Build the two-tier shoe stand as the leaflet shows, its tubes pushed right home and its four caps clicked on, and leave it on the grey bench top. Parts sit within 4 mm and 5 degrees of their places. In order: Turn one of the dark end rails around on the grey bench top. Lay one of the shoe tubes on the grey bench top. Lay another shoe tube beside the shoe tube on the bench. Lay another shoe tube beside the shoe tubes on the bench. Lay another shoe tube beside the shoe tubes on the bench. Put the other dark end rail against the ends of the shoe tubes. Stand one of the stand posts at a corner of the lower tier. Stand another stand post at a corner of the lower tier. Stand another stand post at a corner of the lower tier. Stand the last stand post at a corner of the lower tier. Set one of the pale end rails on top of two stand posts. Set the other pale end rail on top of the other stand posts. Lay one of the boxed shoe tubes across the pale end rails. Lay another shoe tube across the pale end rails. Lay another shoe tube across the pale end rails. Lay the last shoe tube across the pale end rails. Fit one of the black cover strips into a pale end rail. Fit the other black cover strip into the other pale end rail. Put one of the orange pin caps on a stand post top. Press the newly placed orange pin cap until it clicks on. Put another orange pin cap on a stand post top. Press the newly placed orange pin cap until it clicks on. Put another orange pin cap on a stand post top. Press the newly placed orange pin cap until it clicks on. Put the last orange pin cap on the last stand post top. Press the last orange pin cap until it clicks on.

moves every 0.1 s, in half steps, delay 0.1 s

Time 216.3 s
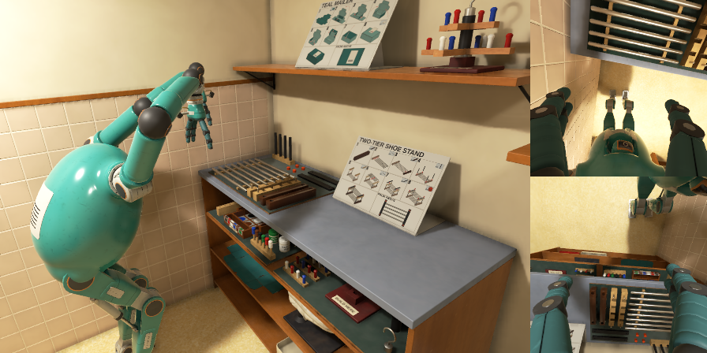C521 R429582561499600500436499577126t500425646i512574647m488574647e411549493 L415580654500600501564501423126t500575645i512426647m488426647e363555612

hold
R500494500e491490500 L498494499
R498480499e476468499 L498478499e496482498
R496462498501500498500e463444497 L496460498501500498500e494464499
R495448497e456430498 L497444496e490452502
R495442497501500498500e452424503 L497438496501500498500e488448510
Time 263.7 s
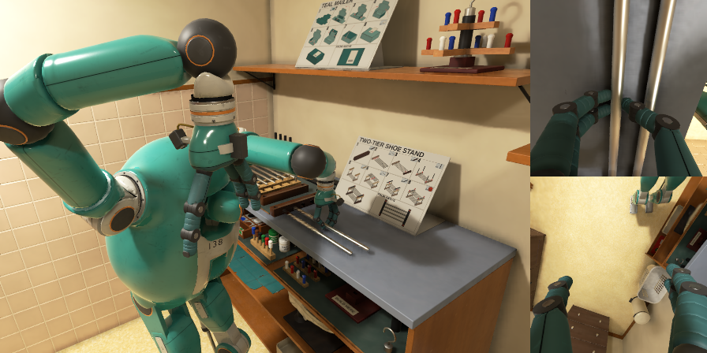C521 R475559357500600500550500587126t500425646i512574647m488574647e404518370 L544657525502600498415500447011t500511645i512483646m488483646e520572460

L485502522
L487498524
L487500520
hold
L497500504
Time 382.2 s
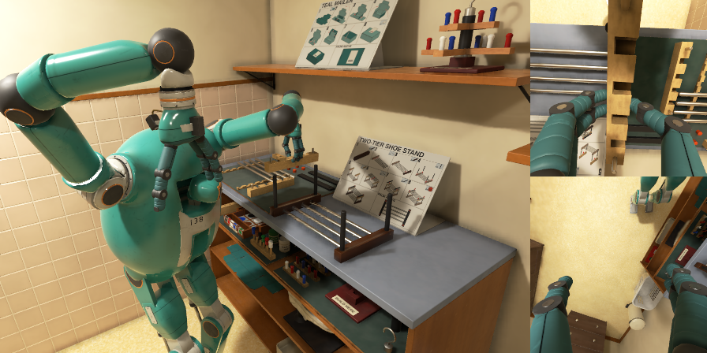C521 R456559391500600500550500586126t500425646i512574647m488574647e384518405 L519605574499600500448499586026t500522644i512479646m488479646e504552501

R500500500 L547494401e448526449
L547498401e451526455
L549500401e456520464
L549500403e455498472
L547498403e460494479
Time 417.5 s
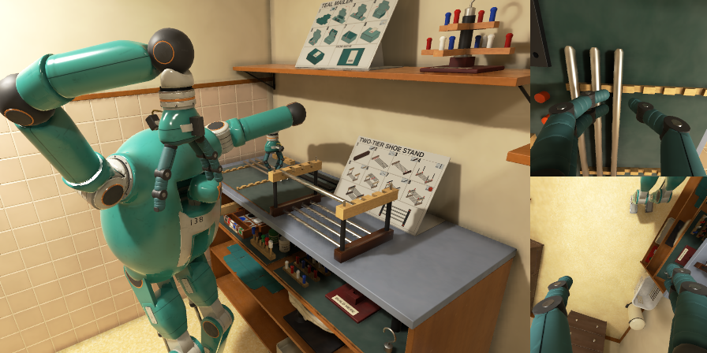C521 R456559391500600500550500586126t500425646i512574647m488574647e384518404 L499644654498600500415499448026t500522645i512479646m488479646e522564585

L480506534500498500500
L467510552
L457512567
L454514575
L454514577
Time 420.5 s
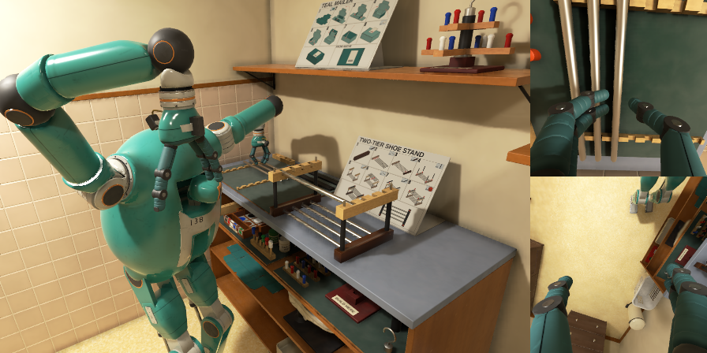C521 R456559391500600500550500587126t500425646i512574647m488574647e384518404 L482644682499600500415499447026t500522645i512479646m488479647e500559614

L541500433
L549498418
L554498412
L551500416
L541500433
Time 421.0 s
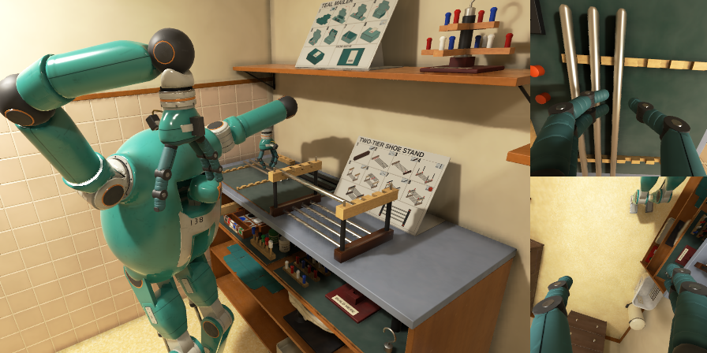C521 R456559391500600500550500586126t500425646i512574647m488574647e384518404 L494643662499600501415500448026t500522645i512479646m488479647e514558597

L528500453
L515500476
hold
hold
hold
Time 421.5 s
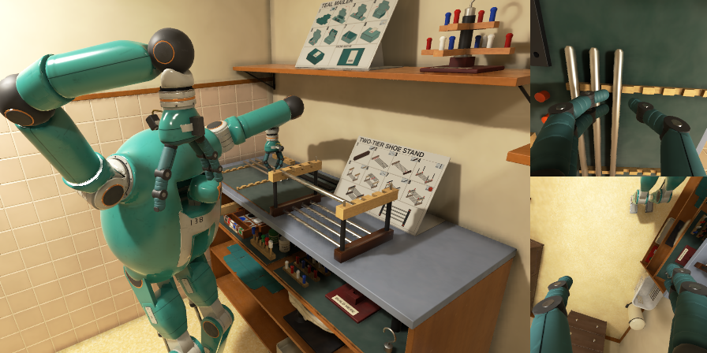C521 R456559391500600500550500587126t500425646i512574647m488574647e384518404 L499643654499600501415499447026t500522645i512479646m488479647e520557587

L490504517
L479506536
L467510556
L459514567
L454516575
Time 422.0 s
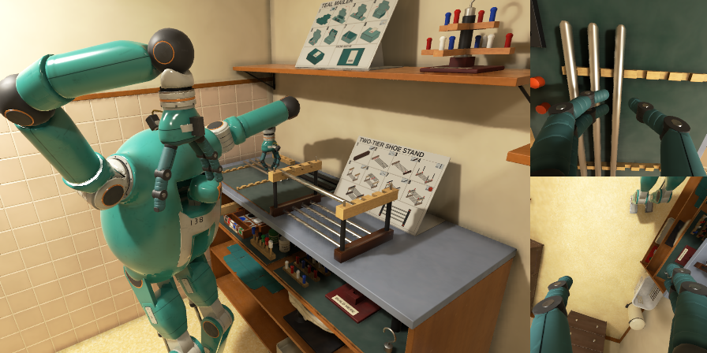C521 R456559391500600500550500586126t500425646i512574647m488574647e384518404 L494645662499600500415499447026t500522645i512479646m488479647e516558594

L454514577
L456514573500502500500
L462516562
L477526541e446492547
L489534521e453486534
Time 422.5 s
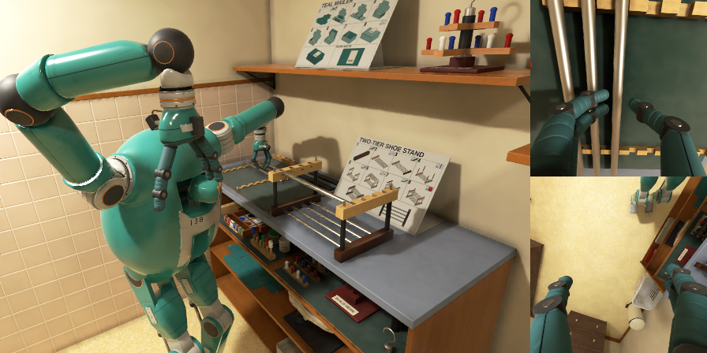C521 R456559391500600500550500586126t500425646i512574647m488574647e384518404 L482649681499600500414499448026t500522645i512479646m488479647e502561613

L497536508e462488525
L500532502e473496519
L502520498
Li500498501
L504516499m500497501
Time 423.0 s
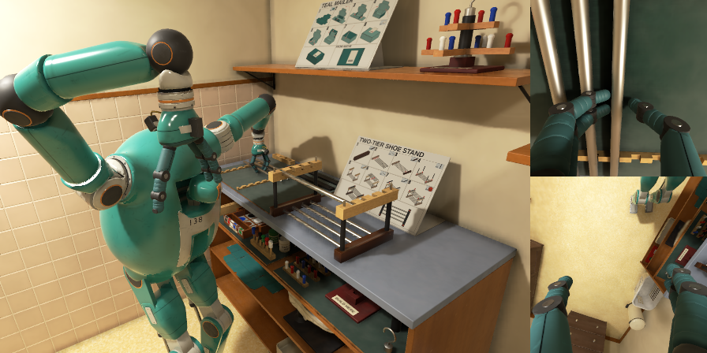C521 R455560390500600500550500586126t500425646i512574647m488574647e384518404 L481655683500600501414501448024t500522645i512480646m488481646e493558619

Li500498502
Li500497502m500496501
L504514497i500496502m500495502
L502504496
L502496498m500494502
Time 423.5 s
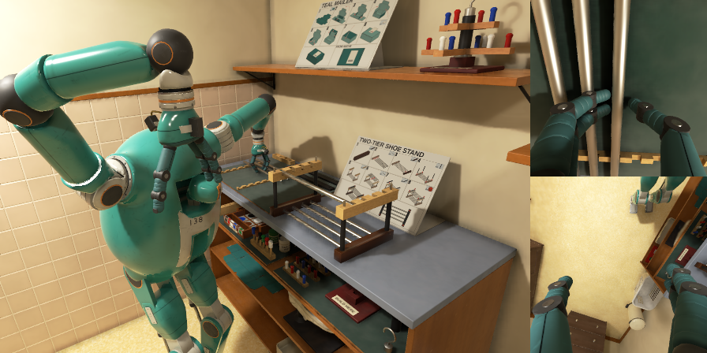C521 R455559390500600500550500586126t500425646i512574647m488574647e384518404 L481655683501600502414501448024t500522645i512480646m488481646e493558619

L504494499i500496501
L504492499
L502476498e507492493
L502460500m500497500e514488484
L502452500i500501499m500501499
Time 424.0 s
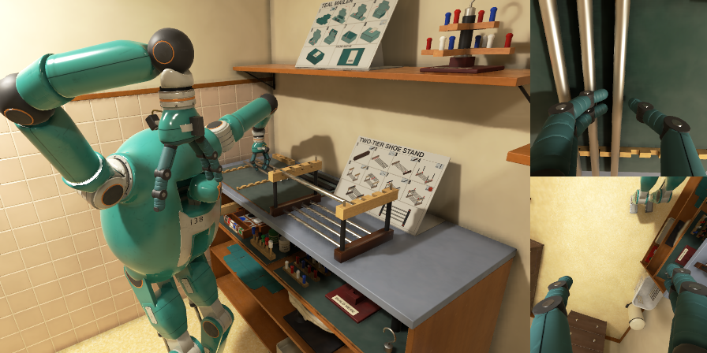C521 R456559391500600500550500586126t500425646i512574647m488574647e384518405 L482651682499600500415499448029t500522645i512477648m488476648e495557618

L500456500500500500500i500502499m500503499
L498474500
hold
L500500500i500501500
hold
L502500496
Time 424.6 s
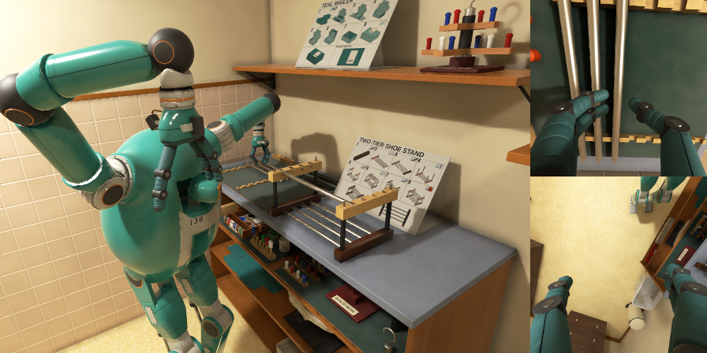C521 R456559391500600500550500586126t500425646i512574647m488574647e384518405 L482644682499600500415499448027t500522645i512478647m488479647e498556615

L511500479
L525498459
L541498435
L549500418
L554500412
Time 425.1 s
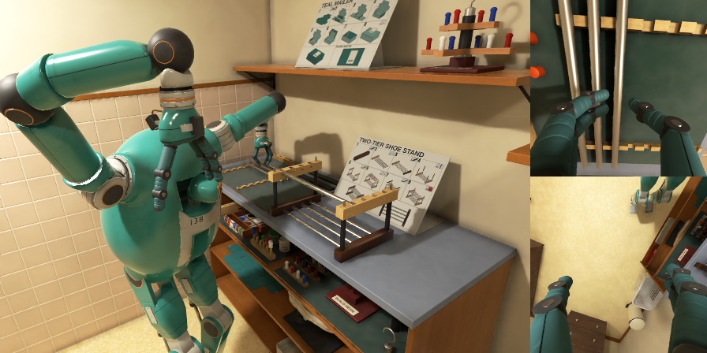C521 R456559391500600500550500586126t500425646i512574647m488574647e384518404 L487644674499600500415499448026t500522645i512479647m488479647e505555608

L551498416
L541500433
L528500451
L513500475
L505500493
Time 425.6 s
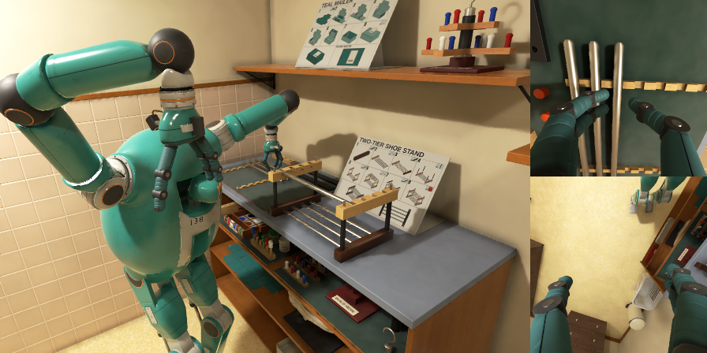C521 R456559391500600500550500586126t500425646i512574647m488574647e384518405 L499644655499600501414500448026t500522645i512479647m488479647e516551590

hold
hold
L490504517
L477506535
L467510554
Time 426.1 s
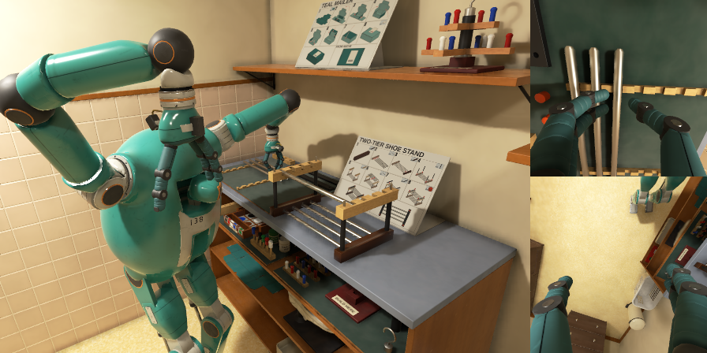C521 R456559391500600500550500586126t500425646i512574647m488574647e384518405 L499644655499600500414499448026t500522645i512479647m488479647e516551590

L459512567
L454514577
L454514579
L456514573
L462516562
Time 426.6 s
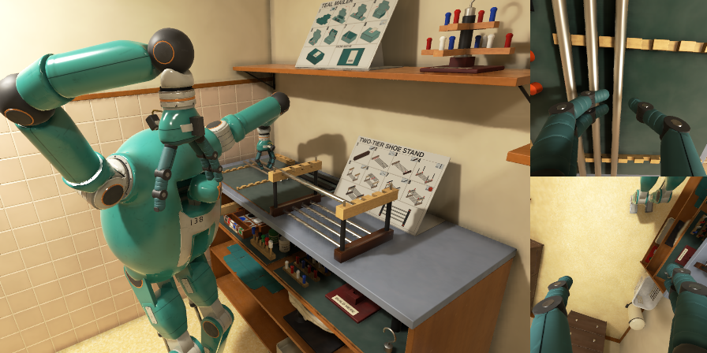C521 R456559391500600500550500586126t500425646i512574647m488574647e384518404 L488647673499600500415499448026t500522645i512479647m488479647e505556608

L475524541
L487532521
L497536508e467498524
L500534502e471496519
L502522498
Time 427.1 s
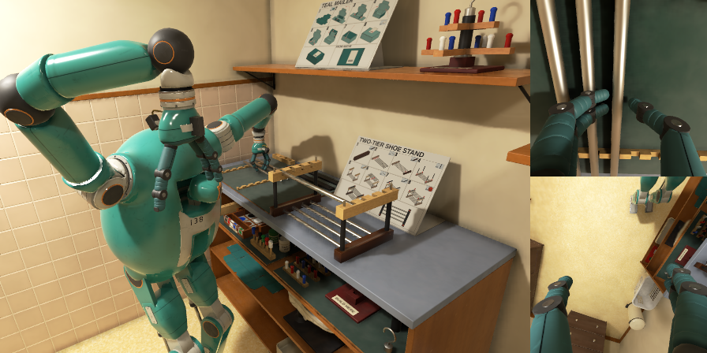C521 R456559391500600500550500586126t500425646i512574647m488574647e384518404 L482654682499600500415499448026t500522645i512479647m488479647e493557619

L502516498
Lm500497501
Li500497501
L502512498m500496501
L502504498496498503500i500496501
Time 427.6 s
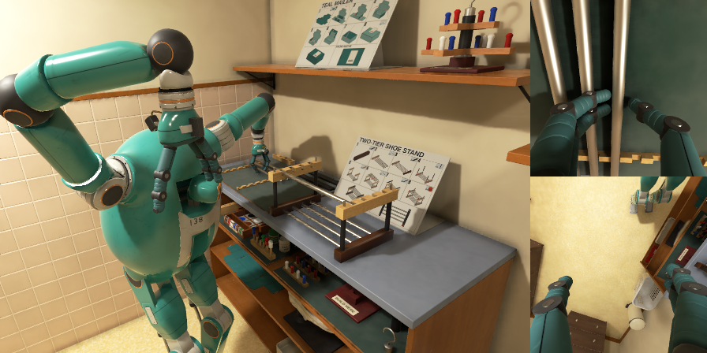C521 R455559390500600500550500586126t500425646i512574647m488574647e384518404 L481655683501600502414502448024t500522645i512481646m488481646e492557620

L502494498m500495501
L504492499i500496501
L502492498i500496501m500496501
L500476498
L500458500i500499500
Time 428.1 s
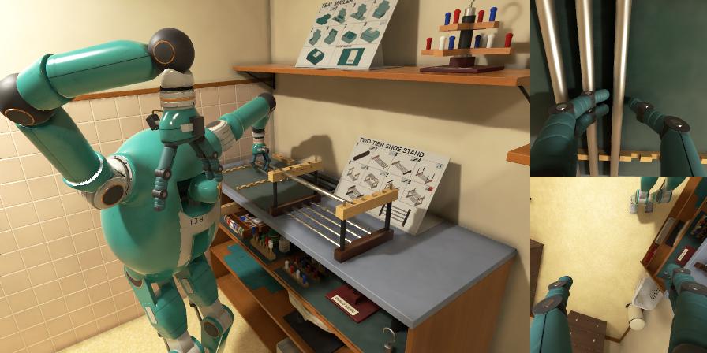C521 R456559391500600500550500587126t500425646i512574647m488574647e384518405 L482654682500600500415500448027t500522645i512478647m488478647e493557619

L502454500i500502500m500501500
L500458500m500502499
L498474500
hold
Lm500501500
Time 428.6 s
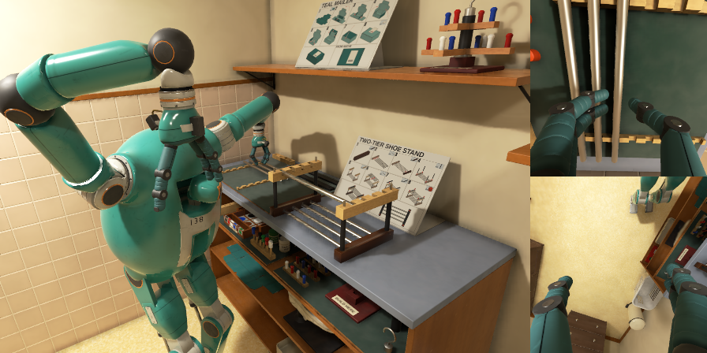C521 R456559391500600500550500586126t500425646i512574647m488574647e384518404 L482644682499600500415499448027t500522645i512479647m488478647e497555615

hold
hold
hold
L513500479
L526500457
L543498433
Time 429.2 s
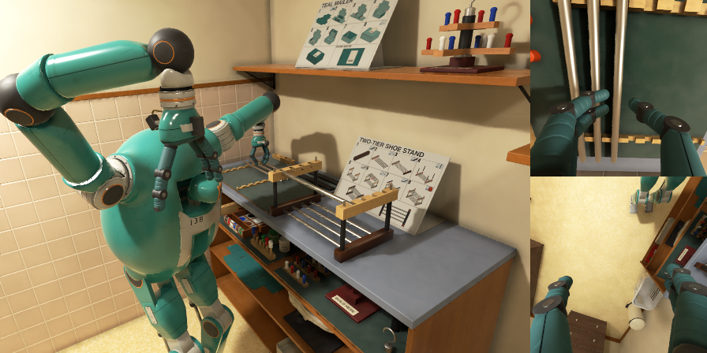C521 R456559391500600500550500586126t500425646i512574647m488574647e384518404 L482644681499600500415499448026t500522645i512479647m488479646e498555614

L551498418
L554500412
L549500418
L541498433
L528498453
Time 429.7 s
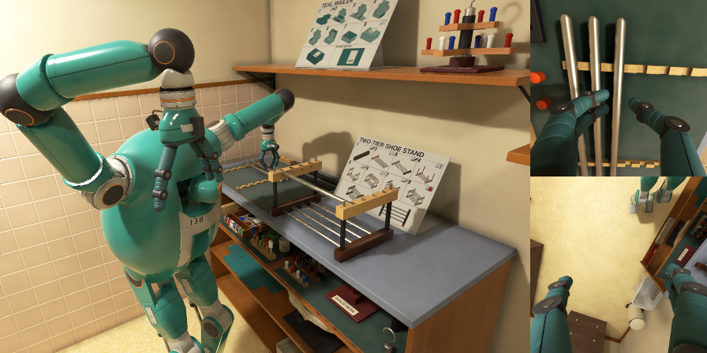C521 R456559391500600500550500586126t500425646i512574647m488574647e384518404 L495644660499600500415499448026t500522645i512479647m488479646e512550596

L515500476
hold
L500500500500500500500
hold
L498500502
L490504517
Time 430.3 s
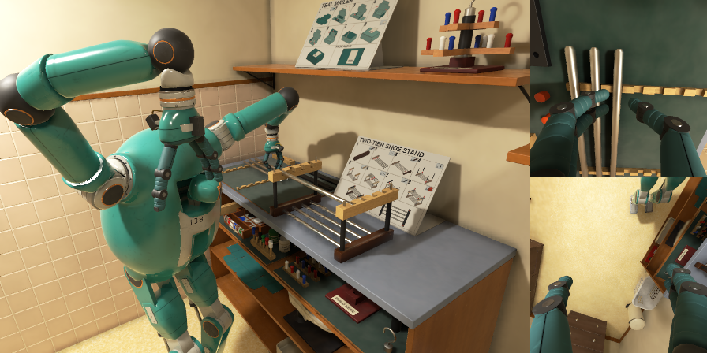C521 R456559391500600500550500587126t500425646i512574647m488574647e384518404 L499644654499600500415499448026t500522645i512479647m488479646e515549590

L480508534
L467510554
L459512567
L454514575
L454514577
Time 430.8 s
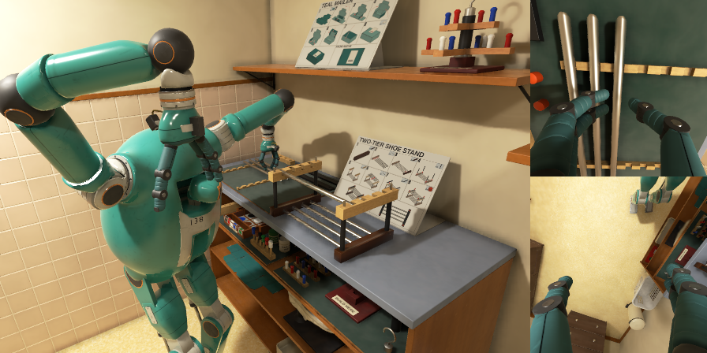C521 R456559391500600500550500586126t500425646i512574647m488574647e384518404 L493645664499600500415499448026t500522645i512479647m488479646e510552600

L456514573
L462516564
L475524541
L487532521
L497536508e469500522
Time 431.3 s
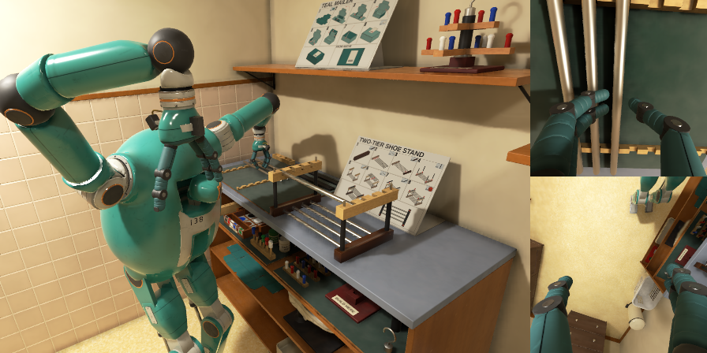C521 R456559391500600500550500586126t500425646i512574647m488574647e384518404 L482650681499600500415499448026t500522645i512479647m488479646e496557617

L500534502e471498519
L500522498
Li500498500
Li500498500m500498501
Li500497500m500497501
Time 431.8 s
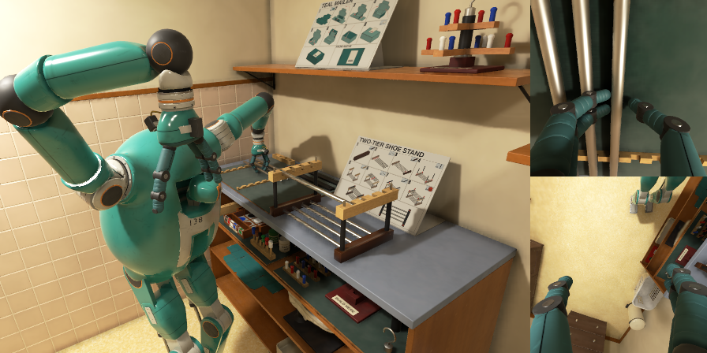C521 R455559390500600500550500586126t500425646i512574647m488574647e384518404 L481655682500600502415501448024t500522645i512481646m488481646e491556620

L502514498i500496501
L502512498t500496500i500501501m500502501
L502504498t500495500i500502501m500503501
L502496498t500495500i500503501m500503501
L502494498t500495500i500504500m500505500
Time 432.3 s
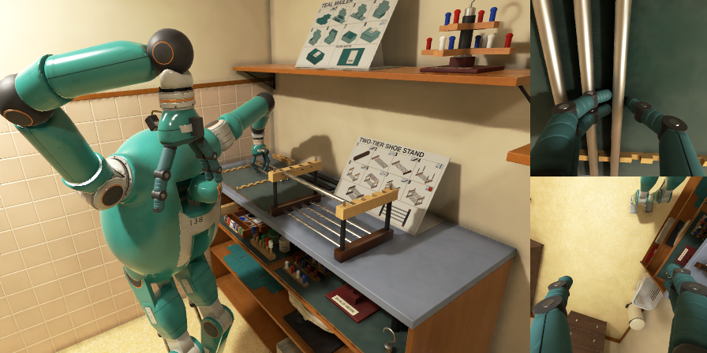C521 R456559391500600500550500586126t500425646i512574647m488574647e384518404 L482655683500600502415501448018t500518645i512483646m488483647e492556620

Lt500495500i500505500m500505500
Lt500495500i500505500m500506500
Lt500499500i500501500m500501500
Lt500494497i500504498m500505498
Lt500488495i500508497m500509496
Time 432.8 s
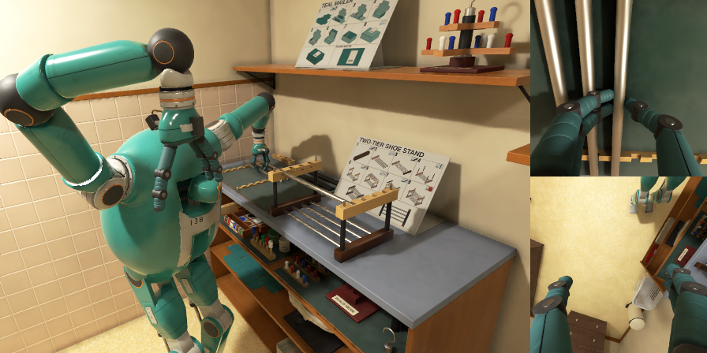C521 R456559391500600500550500586126t500425646i512574647m488574647e384518404 L482654682499600500415500448013t500516646i512486647m488486648e492556619

L498488500t500485493i500510496m500511495
L498466498i500510496
L500444484500498500500t500486494i500511496m500512496
L501428462500492500500
L501422442500488500500
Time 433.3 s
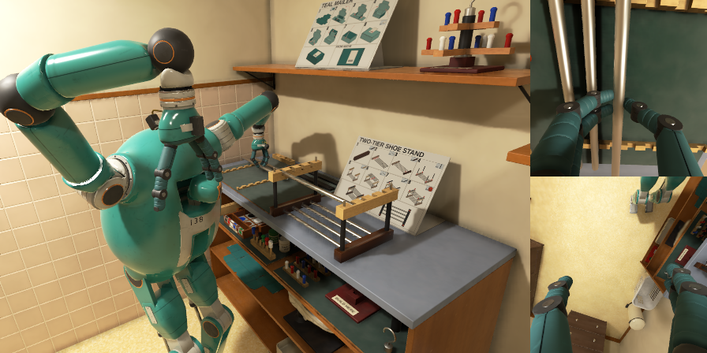C521 R456559391500600500550500586126t500425646i512574647m488574647e384518404 L482646680499600500415499447010t500514645i512486647m488487647e496554616

L503422432500486500500
L503424428498484500500
L501424428498484500500
L501424428498486500500
L501426428498486500500
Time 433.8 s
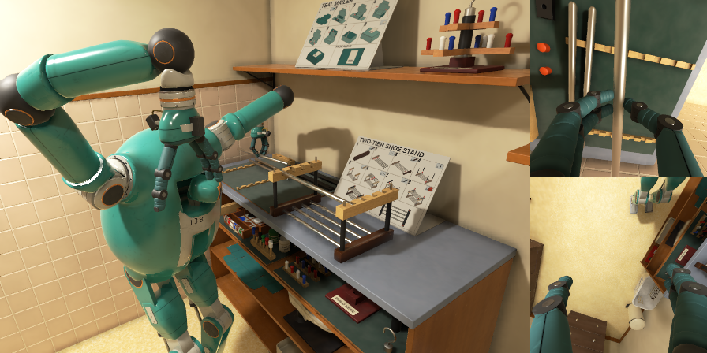C521 R456559391500600500550500586126t500425646i512574647m488574647e384518404 L482625661499600501424500435010t500514645i512486647m488487647e510547597

L501426430498486500500
L501428432498486500500
L499438441498488500500
L500454456498490500500
L501472474498494500500
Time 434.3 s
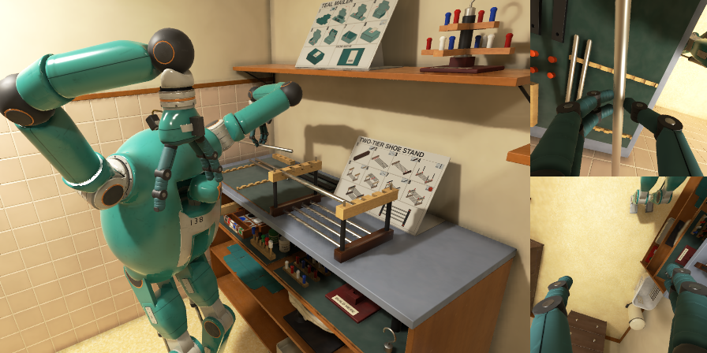C521 R456559391500600500550500586126t500425646i512574647m488574647e384518404 L483607644500600500432501427010t500514645i512486647m488487647e517543579

L501490490
L500498498
hold
hold
B502499498
B508494493
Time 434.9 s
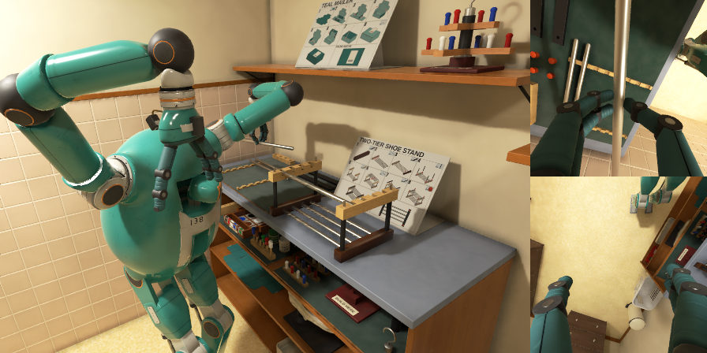C521 R456559391500600500550500586126t500425646i512574647m488574647e384518404 L483604641500600500433500426010t500514645i512486647m488487647e518542576

B517487487
B526480480
B533474474
B539470469
B543466465
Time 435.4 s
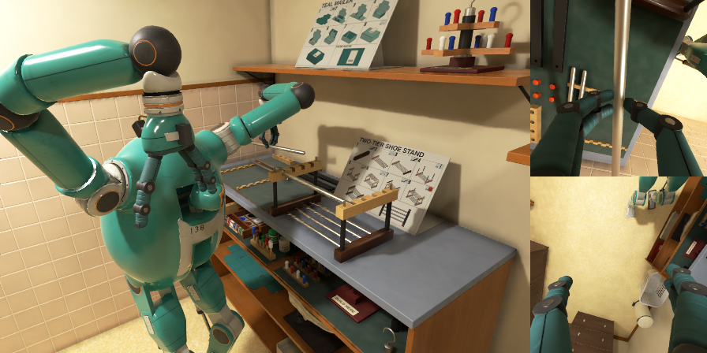C521 R453559374500600500556500583126t500425646i512574647m488574647e383518394 L497604622500600499428500430010t500514645i512486647m488487647e526542558

B546464463
B547463462
B545464463
B542466465
B538470469
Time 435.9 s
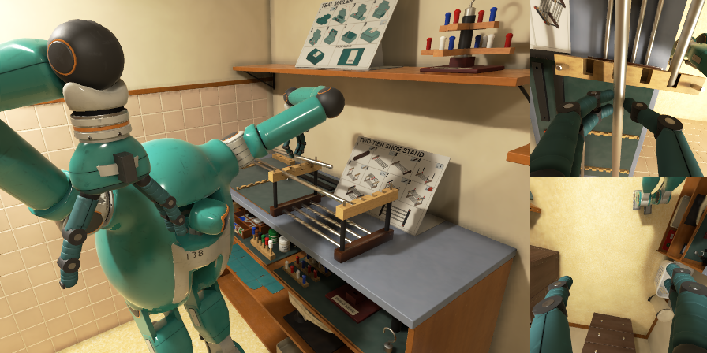C521 R445560339500600500567500574126t500425646i512574647m488574647e378518370 L522604579500600500419500441010t500514645i512486647m488487647e542542512

B533475474
B526481480
B517487486
Lm500512495 B508494493
hold
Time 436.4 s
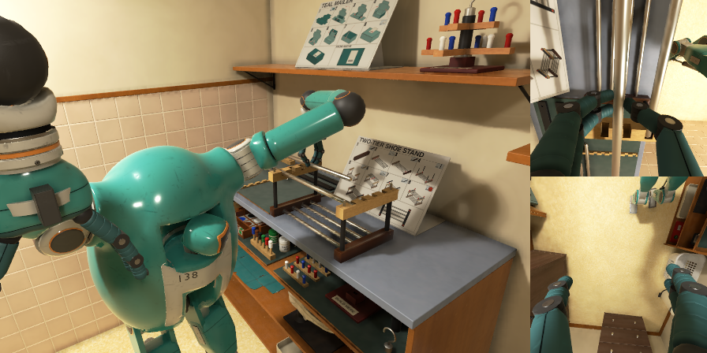C521 R437560319500600500573500569126t500425646i512574647m488574647e373518354 L534604552500600500415500448010t500514645i512486647m488487647e549542481

hold
hold
hold
hold
hold
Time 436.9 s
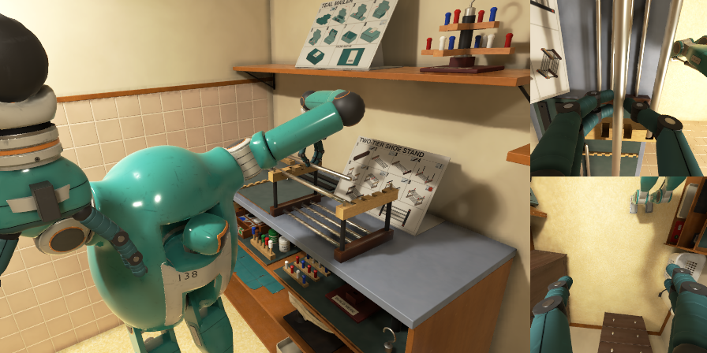C521 R437559321500600500573500569126t500425646i512574647m488574647e373518354 L534604553500600500415500448010t500514645i512486647m488487647e549542481

hold
hold
hold
L505500483
L511502466
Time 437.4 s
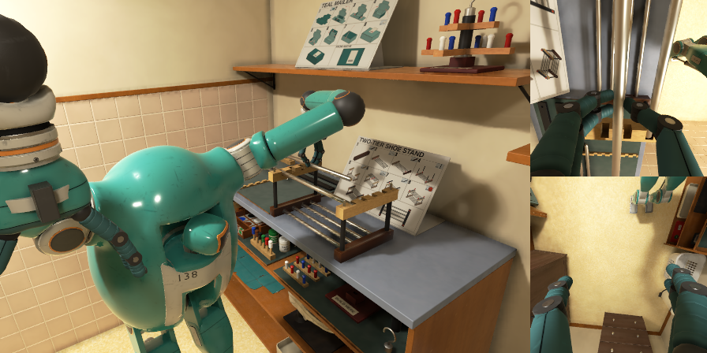C521 R437559320500600500573500569126t500425646i512574647m488574647e373518354 L534604553500600500415500447010t500514645i512486647m488487647e549542480

L518504447
L522506434
L523508429500502500500
L522506434
L518504448
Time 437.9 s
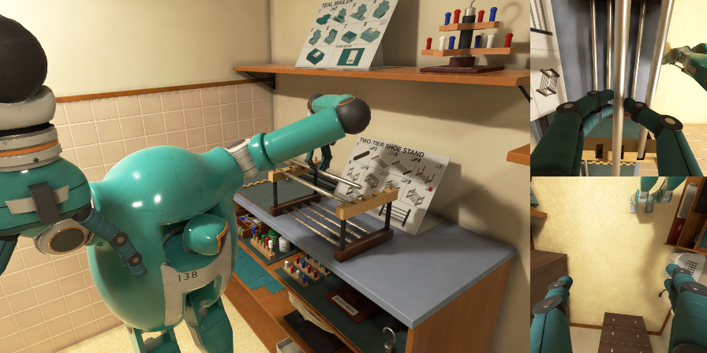C521 R437559320500600500573500569126t500425646i512574647m488574647e373518354 L539606537500600500414500448010t500514645i512486647m488487647e549544465

L513502466
L507502483
hold
hold
L500500500
L498502500
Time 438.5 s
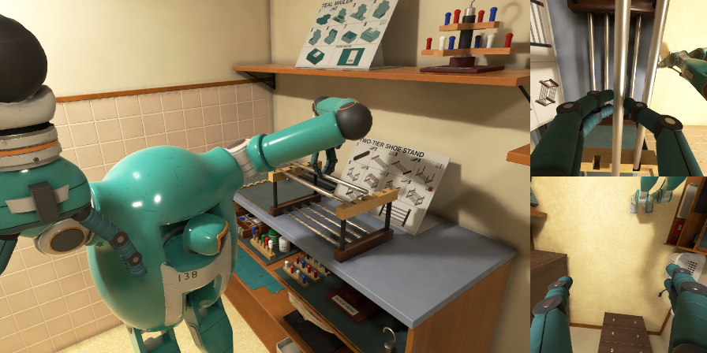C521 R437559321500600500573500569126t500425646i512574647m488574647e373518354 L542607531500600500414500448010t500514645i512486647m488487647e547546457

L496512499500502502500
L492522501502502502500
L494522501
L498516500
L500514500
